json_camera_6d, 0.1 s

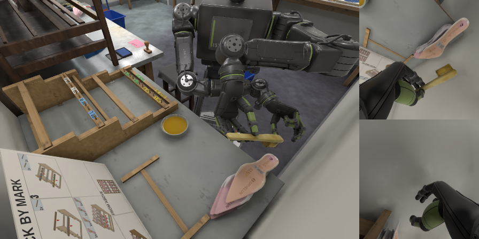R 382 61 636, -23 88 -41, 96 13 -27, 40, tips 15 19 124, 23 74 125, 6 75 125, -10 40 66, -21 39 60. L 174 35 428, 37 75 -56, 40 -66 -63, 4, tips 14 -38 123, 21 -56 127, 4 -59 125, -13 -58 121, -28 -65 110. Base. Camera 1387, -1 -67 -75
{"right": {"position": [0.382, 0.061, 0.636], "rotation": [0.183, 0.456, 0.871, 0.955, 0.127, -0.267], "gripper": 0.040, "thumb": [0.015, 0.019, 0.124], "index": [0.023, 0.074, 0.125], "middle": [0.006, 0.075, 0.125], "ring": [-0.010, 0.040, 0.066], "little": [-0.021, 0.039, 0.060]}, "left": {"position": [0.174, 0.035, 0.428], "rotation": [0.841, -0.010, 0.540, 0.398, -0.665, -0.632], "gripper": 0.004, "thumb": [0.014, -0.038, 0.123], "index": [0.021, -0.056, 0.127], "middle": [0.004, -0.059, 0.125], "ring": [-0.013, -0.058, 0.121], "little": [-0.028, -0.065, 0.110]}, "base": [0.000, 0.000, 0.000]}

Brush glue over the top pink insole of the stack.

{"right": {"position": [0.382, 0.061, 0.636], "rotation": [0.184, 0.456, 0.871, 0.955, 0.126, -0.268], "gripper": 0.041, "thumb": [0.016, 0.019, 0.124], "index": [0.023, 0.075, 0.125], "middle": [0.006, 0.075, 0.125], "ring": [-0.010, 0.040, 0.066], "little": [-0.021, 0.039, 0.060]}, "left": {"position": [0.155, 0.022, 0.410], "rotation": [0.908, -0.041, 0.416, 0.305, -0.615, -0.727], "gripper": 0.000, "thumb": [0.015, -0.049, 0.119], "index": [0.021, -0.047, 0.124], "middle": [0.004, -0.058, 0.126], "ring": [-0.012, -0.056, 0.121], "little": [-0.028, -0.065, 0.110]}, "base": [0.000, 0.000, 0.000]}
